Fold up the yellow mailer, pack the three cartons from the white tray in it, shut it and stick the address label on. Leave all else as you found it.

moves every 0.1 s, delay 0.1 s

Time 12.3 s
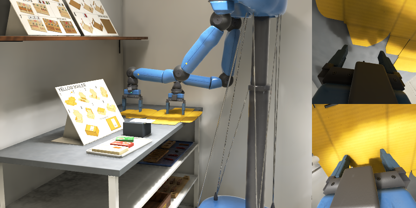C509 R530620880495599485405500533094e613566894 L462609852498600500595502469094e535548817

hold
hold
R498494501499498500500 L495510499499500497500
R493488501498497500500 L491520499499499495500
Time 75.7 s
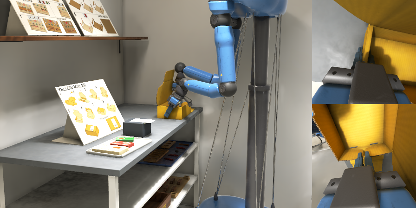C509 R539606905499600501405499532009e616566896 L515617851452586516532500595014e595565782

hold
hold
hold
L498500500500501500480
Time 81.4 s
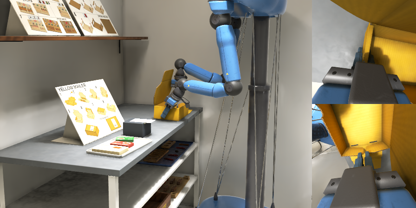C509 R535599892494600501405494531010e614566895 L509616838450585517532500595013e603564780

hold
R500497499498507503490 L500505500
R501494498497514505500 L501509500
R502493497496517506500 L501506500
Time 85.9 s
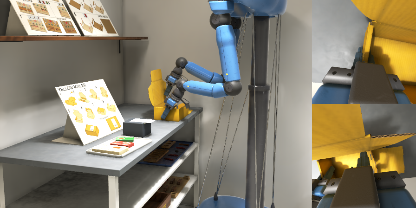C509 R518591890458589515533500595000e613566894 L510617838452586517532500595013e602564781

R539508527498500493500
R533508534497500491500
R530508538496500489500
R526512539497500489500
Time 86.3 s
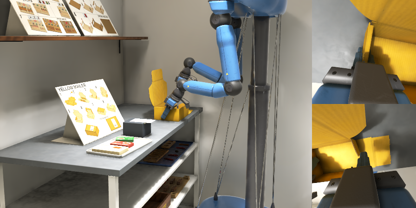C509 R533594901465593512533500595000e628566895 L510617838452586517533500595013e602564781

R522517540497500489500
R517523540497500489500
R513527539497500489500
R511529537497501489500
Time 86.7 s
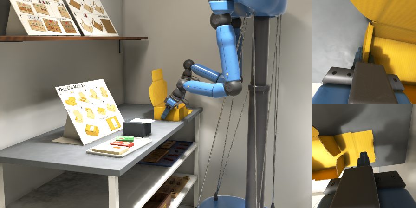C509 R544603921483598505532501595000e627566893 L510617838452586517533500595013e602564781

R509529533497501489500
R506527522498500492500
R502524510
R501514503501500499500
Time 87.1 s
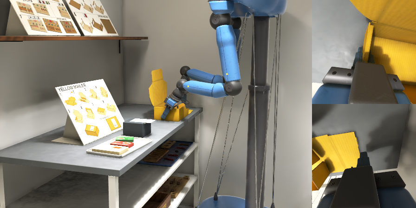C509 R547615933496600501533501595000e620566895 L510618838452586517533500595013e602564781

R500504500
hold
hold
hold
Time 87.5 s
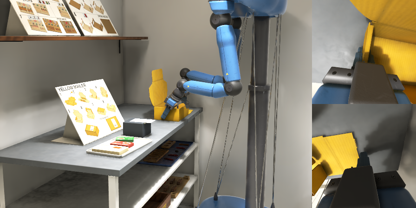C509 R547617933496600501533500595000e620566895 L510617838452586517533500595013e602564781

hold
hold
R500499500
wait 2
R499500500
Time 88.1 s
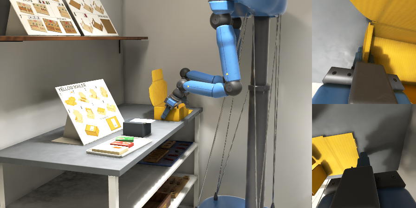C509 R547617933496600502533500594000e620566895 L510617838452586517533500595013e602564781

hold
R500502500
R501507498
R501509497499500499500
R500509498
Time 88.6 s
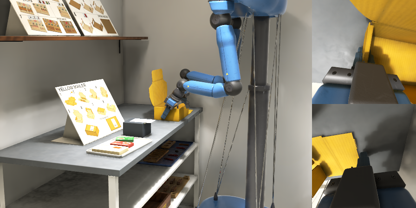C509 R547619932497600501533500595000e620566895 L510617838452586517533500595013e602564781

R499507497500501500500
R498503493
R497497493499500500500
R498493496497499501500
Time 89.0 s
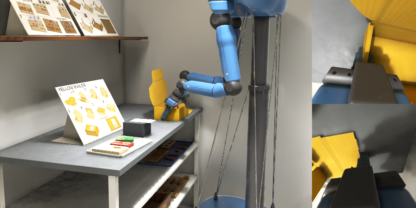C509 R547621930497600501533500594000e620566895 L510617838452586517533500595013e602564781

R498488497496500502500
R498483495495500502500
R497481493494500502500
R497482490494500502500
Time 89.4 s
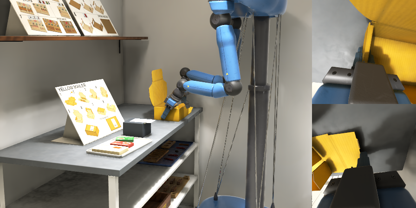C509 R546615929495600495533507594000e620566896 L510617838452586516532500595013e602564781

R496483488493500502500
R495484486493500502500
R495488488494500502500
hold
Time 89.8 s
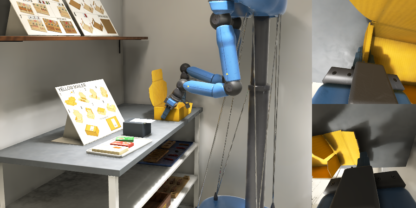C509 R545609926492599487533515593000e619566896 L510618838452586516532500595013e602564781

R498499497
hold
hold
hold
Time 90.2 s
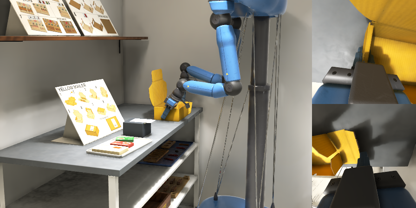C509 R544607924492598484533518593000e618566896 L510618838452586516532500595013e602564781

R502508507503500499500
R505515515506500498500
R506518517507500498500
R505519515508500498500
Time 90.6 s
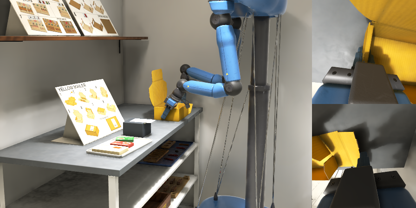C509 R546611928493599490533512594000e619566896 L510617838452586516532500595013e602564781

R504520511508500497500
R502517504506500498500
R497504494501500500500
R494490484496500502510
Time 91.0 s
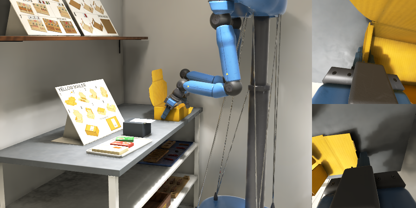C509 R547619931497600499533502594000e620566895 L510617838452586516532500595013e602564781

R493481481492500503500
R493479480490500503530
R492480479488500504500
R491482479487501507540
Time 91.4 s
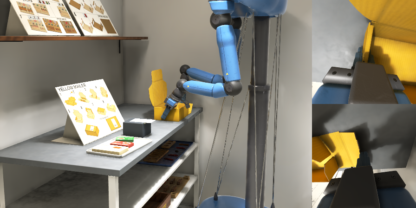C509 R545610925492599488533514594008e619566896 L510618837453587515532501595013e602564781

R491486484488502510534
R492488489489503512538
R492492490488503513500
R491497488488503513517
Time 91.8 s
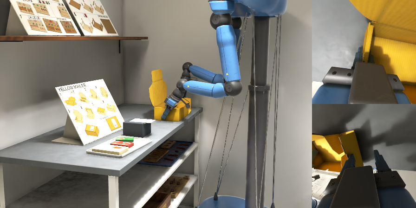C509 R541604918477593471531535588066e621566895 L510618837452586516532500595013e602564781

R490502488488504513500
R491506489487505513500
R492509490488505512500
R493511490489505510500
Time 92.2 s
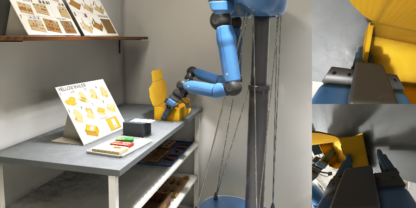C509 R538605913458580457527557578076e626566891 L510618837452586516532500595013e602564781

R493512490489505509500
R493511491490505508500
R496507495494503505500
hold
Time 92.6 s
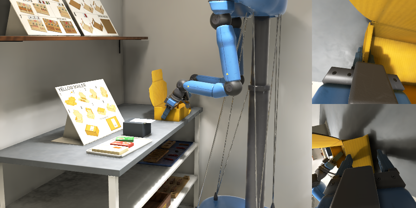C509 R535610909445566449524571566076e629566888 L510618837452586516532500595013e602564781

hold
hold
R499501499497500501496
R499502498494500502500
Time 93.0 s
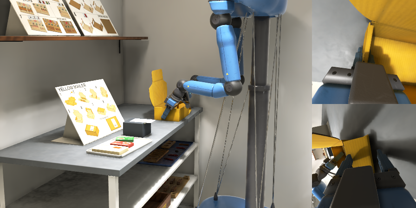C509 R535610909444564448523572565076e629566888 L510618838452586516532500595013e602564781

R499503498491500503500
R498504497488500504500
R497502495489500504500
R497500494493500503500
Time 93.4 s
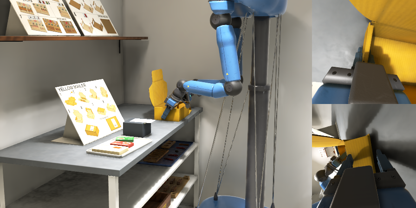C509 R535611907441552439519583553072e627566889 L510618838452586516533500595013e602564781

R497498494497500501500
R497495493500500499492
R498493494503500499500
R498494495504500499500
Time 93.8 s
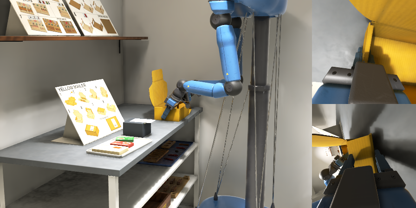C509 R534609905440550437517585550064e627566889 L510618838452586516533500595013e602564781

hold
hold
R499500499
hold
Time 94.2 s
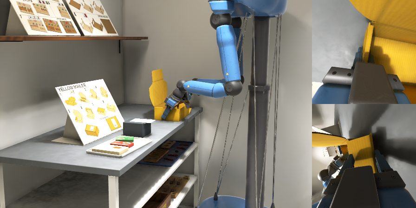C509 R533608904441552439518583553064e628566889 L510618838452586516533500595013e602564781

hold
R499496495501500499497
R498491491502500499500
R497490488504500499500
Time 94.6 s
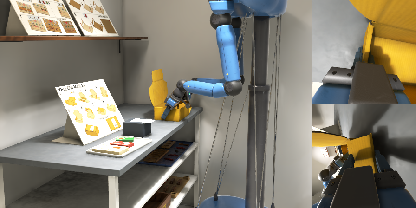C509 R533606903441553439519582554064e629566888 L510618838452586516533500594013e602564781

R496491487506500498500
R495492486508500496500
R494494485510500496500
R494495484511500496500
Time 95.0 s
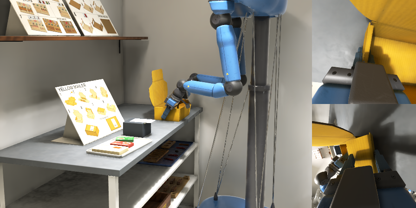C509 R532602897443562445522575562062e633565887 L510618838452586516533500594013e602564781

R494495484512500496500
R494497486512500496500
R495500489512500496500
R496501491511500496500
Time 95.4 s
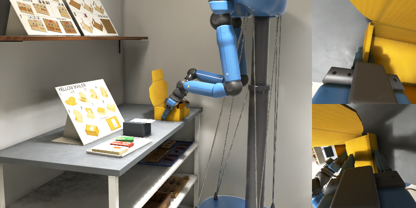C509 R529601890448574458527561575062e636565890 L510618838452586516533500594013e602564781

R496500493510500497500
R497500496506500498500
hold
hold
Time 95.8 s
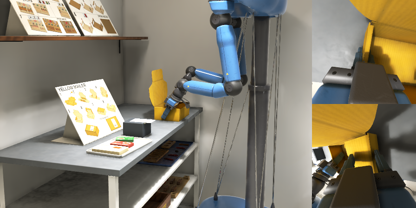C509 R528601888451581468529550582061e635565892 L510618838452586516533500595013e602564781

hold
hold
hold
R500501499
hold
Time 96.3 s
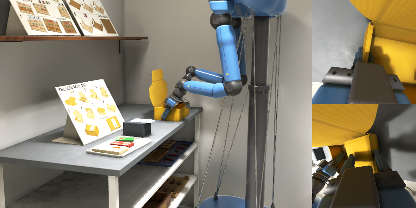C509 R528601888451581468529550582061e635565892 L510618838452586516533500595013e602564781

hold
hold
R499503499505500499497
R498504499511501498500
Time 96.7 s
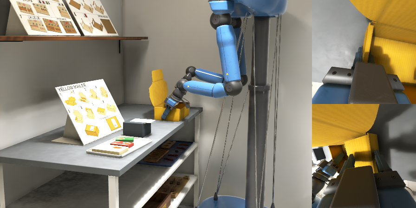C509 R528601888451581469529549582061e635565892 L510618838452586516533500594013e602564781

R497504498513501498493
R497505498513501498488
R498507499514501498500
R497511498516501498493
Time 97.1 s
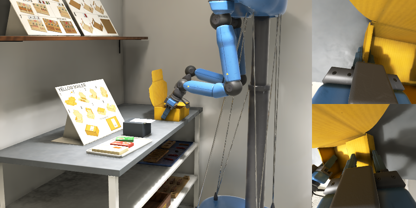C509 R528603887453587487532530590050e634565895 L510618838452586516532501595013e602564781

R497514499514501499500
R497516499509500501492
R498517500506500502500
R498516499503500503496
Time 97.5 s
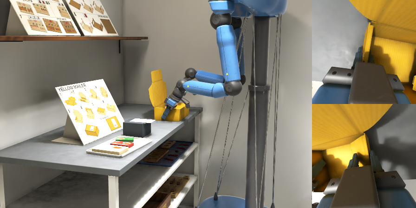C509 R527608888453588506533511594037e633565897 L510618837453587515532501595013e602564781

R499515501503500503500
R500517501504500503500
R500519501505500501500
R501518501506500499500
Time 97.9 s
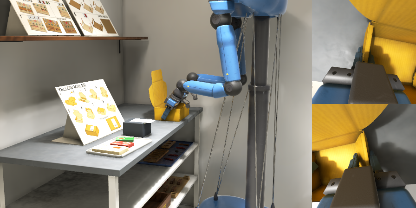C509 R528612889450586512533506594034e635565898 L510618837453587515532501595013e602564781

R500513501504500499490
R500506500502500500490
R500505500501501500490
hold
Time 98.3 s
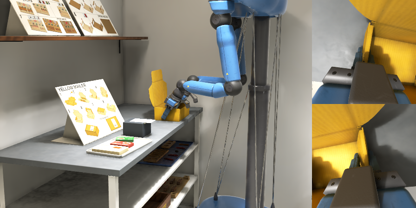C509 R528616890449585516532502595028e635565898 L510618837453587516532501595013e602564781

R500504500502501498490
R501502503502501498490
R501500505503501498490
R501499506503501498490
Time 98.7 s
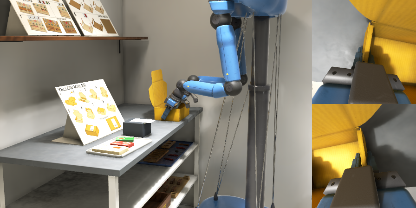C509 R528616891449585515533503595019e636565898 L510618837453587516533501595013e602564781

R501499505
R501500504
hold
R500501502501500499495
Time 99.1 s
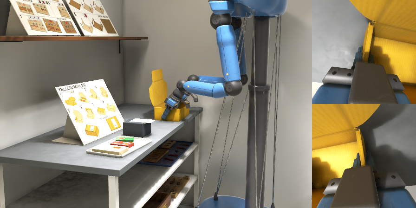C509 R529615892450585516533501594015e637565898 L510618838452586517533500594013e602564781

hold
hold
R500499502501500499490
hold
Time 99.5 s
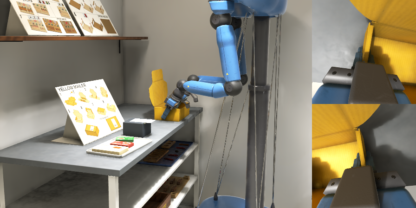C509 R529615892450585516533501594015e637565898 L510618838452586517533500594013e602564781

R500499501500500500494
R500499501500500500494
R500500501500500499494
hold
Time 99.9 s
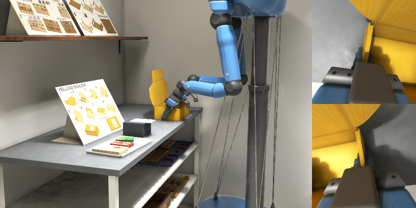C509 R529615892450585518533500594013e636565898 L510618838452586517533500594013e602564781

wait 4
R500500500500500500508
hold
R499502500
R499507500
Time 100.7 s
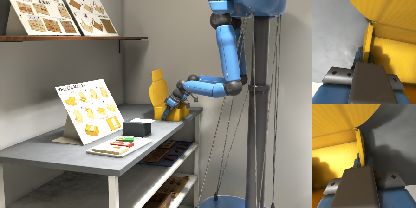C509 R529615892450585518533500594013e636565898 L510618838452586517533500594013e602564781

R500512500
R500516500
R501519501
R501522501
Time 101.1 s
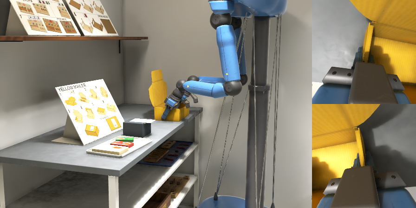C509 R529617892450585517532500595014e636565898 L510618838453587516533500595013e602564781

R500524501500501500500
hold
hold
hold
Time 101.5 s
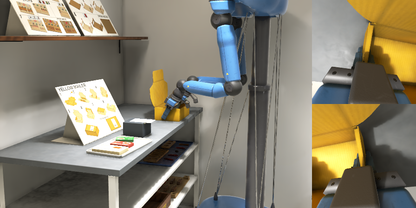C509 R529618892452586516532500595014e635565898 L511618838453587516532500595013e602564781

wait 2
R499514502501501503490 L497498501
R499508502 L497494501
R499501502 L497493501
R499496501
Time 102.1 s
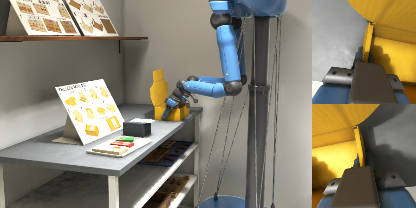C509 R529618892452586516533501595014e635565898 L511617838453587516532500595013e602564781

R499496501
R497498502 L497499500
R483500509 L482500508
R467500516 L467501515
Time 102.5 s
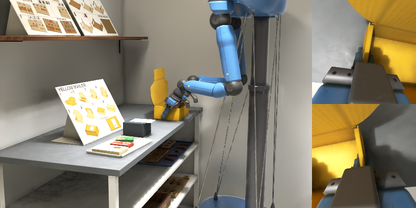C509 R528616892450585517533501594013e636565898 L509616838450585517532500595013e603564780

R458500520 L458500519
R457501520 L457500519
R459501520 L459500519
R462499519 L461499518
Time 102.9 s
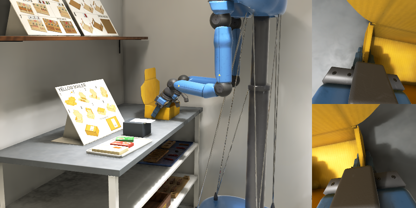C509 R512617900450585516532501595013e621566895 L493616846450585517533500595013e589566791

R467498516 L467498515
R475499512 L474499511
R486500507 L486500506
R496500502501501500517 L496499501500500500517
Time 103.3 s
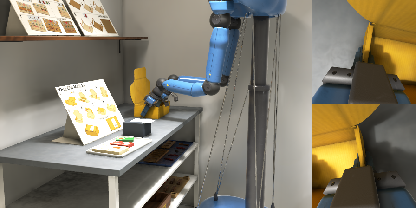C509 R497617907450585517533501595013e606565895 L478616853450585517533500594013e575565800

hold
L501499499
hold
hold
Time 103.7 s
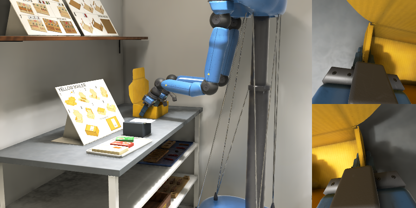C509 R496616908450585517533500594023e605565895 L477616853450585517533500594017e574565801

hold
R500500500
hold
hold
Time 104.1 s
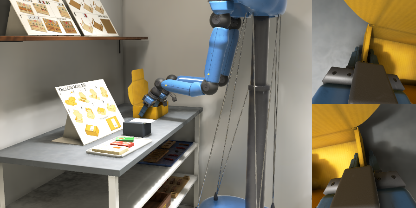C509 R496617908450585518533500594030e605565895 L477616853450585517533500594030e574565801

hold
hold
R500499500
hold
hold
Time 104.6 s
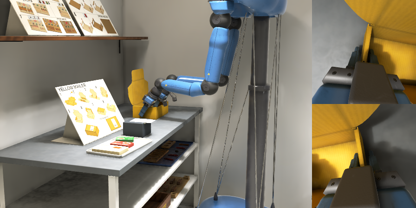C509 R496616908450585518533500594030e605565895 L477616853450585517533500594030e574565801

hold
R512481496 L512480496
R523462492 L523461493
R528455490 L528455491
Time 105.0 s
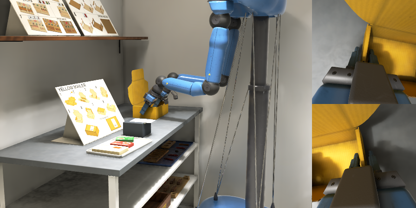C509 R499611907450585518533500594030e607565895 L480610852450585517533500594030e575566800

R528456492500500500530 L527457489500500500540
R526467504499500498500 L522467480499500497540
R524479518499500496500 L516479469497501493540
R525488529498500494500 L516490461495503489537
